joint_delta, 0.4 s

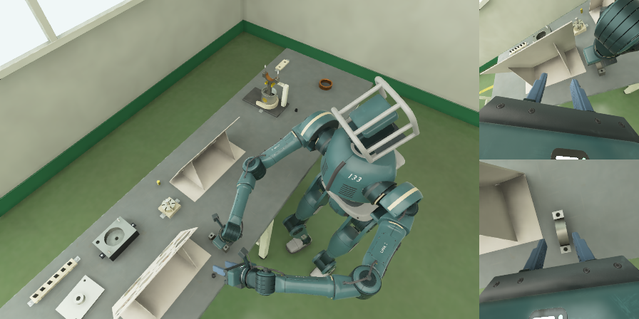R joints 68 9 -71 55 -137 98 113, 596 -141 104, 12 -35 -93, -95 -31 0, 51. L joints 90 24 -91 61 -58 44 -83, 669 24 294, 36 -72 -60, -84 3 -54, 46. Torso joints 446. Base. Camera 785 347 1409, -31 -50 -81, -84 54 -1

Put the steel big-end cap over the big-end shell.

R478496490482491468504500 B500500500
